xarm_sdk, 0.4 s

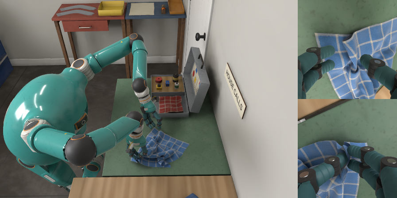R 454 -115 55, 0 -1 -100, -99 16 -1, 0, tips 0 -8 146, 12 8 146, -12 7 147. L 509 77 60, 37 -25 -90, 75 -49 44, 35, tips 0 27 145, 12 -25 147, -12 -26 147. Base. Camera 649 -796 1014, -14 74 -66, 98 17 -2
right.set_servo_cartesian([454.3, -115.1, 54.5, -179.7, -0.6, -99.0])
right.set_gripper_position(0)
right.move_thumb(0.0, -7.5, 146.0)
right.move_index(11.5, 7.8, 146.3)
right.move_middle(-11.5, 6.7, 147.4)
left.set_servo_cartesian([508.6, 76.9, 59.6, 153.7, 0.6, 56.8])
left.set_gripper_position(238)
left.move_thumb(0.0, 26.9, 145.4)
left.move_index(11.5, -25.5, 147.0)
left.move_middle(-11.5, -25.7, 146.9)
base.move(0.0, 0.0, 0.0)

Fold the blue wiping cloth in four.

right.set_servo_cartesian([454.2, -115.1, 54.3, -179.7, -0.6, -99.0])
right.set_gripper_position(3)
right.move_thumb(0.0, 2.1, 141.8)
right.move_index(11.5, 2.3, 144.3)
right.move_middle(-11.5, -1.9, 144.0)
left.set_servo_cartesian([511.3, 75.8, 25.1, 152.2, 0.2, 54.8])
left.set_gripper_position(239)
left.move_index(11.5, -25.6, 146.9)
left.move_middle(-11.5, -24.9, 146.8)
